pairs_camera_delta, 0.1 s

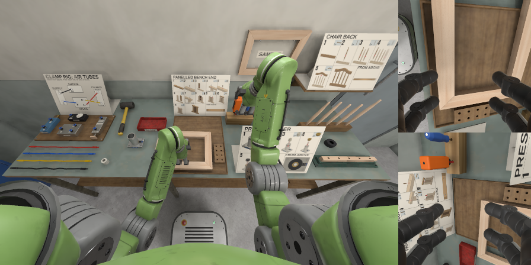R 190 -128 605, -6 14 99, 1 99 -14, 49, tips 19 -33 147, 18 33 147, -18 33 147, -18 -33 147. L -76 107 687, 8 34 94, 1 -94 34, 66, tips 19 41 146, 18 -41 146, -18 -41 147, -18 41 147. Base. Head 0 54. Camera 790, 0 -59 -81

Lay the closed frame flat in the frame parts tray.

done
